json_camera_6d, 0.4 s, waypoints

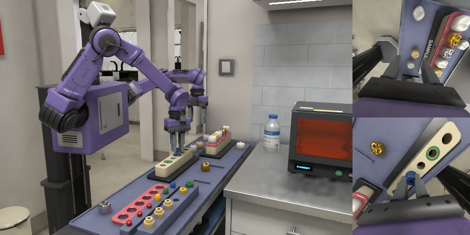R 5 122 1161, 1 98 20, -91 9 -41, 23. L 101 14 1402, 1 98 21, 89 8 -44, 55. Base. Camera 445, -1 -98 -21
{"right": {"position": [0.005, 0.122, 1.161], "rotation": [0.417, 0.183, -0.890, -0.909, 0.092, -0.407], "gripper": 0.023}, "left": {"position": [0.101, 0.014, 1.402], "rotation": [0.447, -0.189, 0.874, 0.894, 0.084, -0.440], "gripper": 0.055}, "base": [0.000, 0.000, 0.000]}

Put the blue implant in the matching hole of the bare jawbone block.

{"right": {"position": [0.005, 0.123, 1.161], "rotation": [-0.364, 0.194, -0.911, -0.931, -0.068, 0.358], "gripper": 0.000}, "left": {"position": [0.101, 0.014, 1.402], "rotation": [0.447, -0.189, 0.874, 0.894, 0.084, -0.440], "gripper": 0.055}, "base": [0.000, 0.000, 0.000]}
